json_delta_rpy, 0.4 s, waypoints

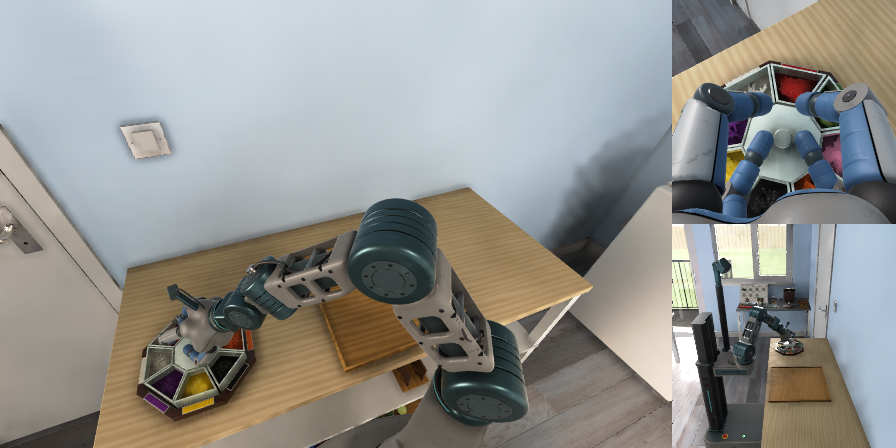R 462 325 100, 39 61 -69, 33 -79 -51, 39, tips 0 -29 158, 29 0 157, 0 29 158, -29 0 157. Base. Camera 20 135 723, 71 -26 -65, -34 -94 0

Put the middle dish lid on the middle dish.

{"arm": {"position": {"x": 28.2, "y": -56.7, "z": 54.3}, "rotation": {"roll": -0.8, "pitch": 0.2, "yaw": -7.0}, "thumb": {"thumb_x": 0.0, "thumb_y": -0.2, "thumb_z": 0.1}, "index": {"index_x": -0.4, "index_y": 0.0, "index_z": 0.0}, "middle": {"middle_x": 0.0, "middle_y": -1.0, "middle_z": 0.0}, "ring": {"ring_x": -1.3, "ring_y": 0.0, "ring_z": 0.7}}}
